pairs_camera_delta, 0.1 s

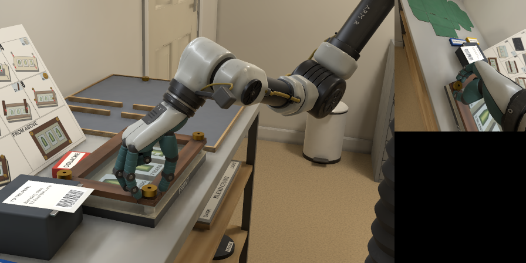R -79 91 791, -3 93 35, -91 12 -40, 32, tips 15 23 124, 23 70 125, 6 70 125, -10 40 63, -22 40 57. Base. Camera 434, 3 -94 -35

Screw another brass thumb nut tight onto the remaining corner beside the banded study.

position x=+0 y=-1 z=+0 rotation rx=+0.5 ry=-27.0 rz=-10.6 grip=-1 thumb thumb_x=+0 thumb_y=+0 thumb_z=+0 index index_x=+0 index_y=+1 index_z=+0 middle middle_x=+0 middle_y=+0 middle_z=+0 ring ring_x=+0 ring_y=+0 ring_z=+2 little little_x=+1 little_y=+0 little_z=+1 | base forward=+0 left=+0 turn_left=+0.0
